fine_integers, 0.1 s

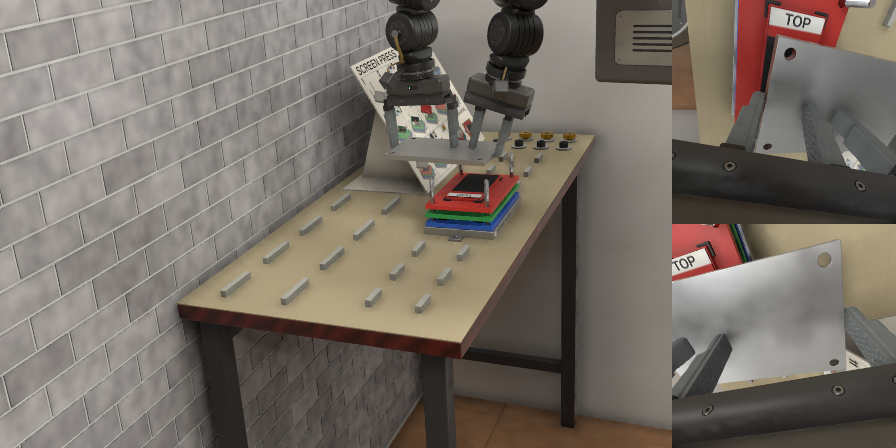R 527 -18 140, -5 -1 -100, 99 14 -5, 110. L 404 -30 138, 27 4 -96, 95 13 27, 38. Base. Camera -280 1343 569, 57 -75 -35, -81 -58 -9
52748,-1790,14011,-20417,-23410,648,11000,40355,-2995,13818,19321,22209,3055,3771,0,0,0

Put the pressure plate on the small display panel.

51916,-1772,14010,-20228,-23335,934,10957,41098,-2776,14052,19090,22074,3408,3463,6,0,1
